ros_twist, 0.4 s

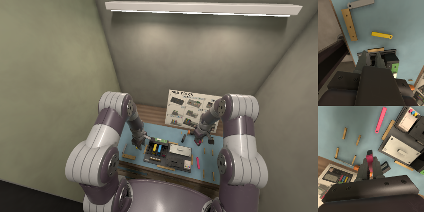R 464 -172 119, 1 -1 -100, -57 82 -1, 15. L 365 198 94, -1 -1 -100, 94 -35 0, 28. Base. Camera 23 15 835, 70 13 -70, 18 -98 0

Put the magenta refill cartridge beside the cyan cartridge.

right_twist: {linear: {x: -0.089, y: 0.223, z: 0.018}, angular: {x: 0.00, y: 0.01, z: -0.67}}
right_gripper: {position: 0.000}
left_twist: {linear: {x: -0.016, y: 0.085, z: -0.017}, angular: {x: 0.01, y: -0.01, z: 1.24}}
left_gripper: {position: 0.028}
cmd_vel: {linear: {x: 0.000, y: 0.000}, angular: {z: 0.000}}
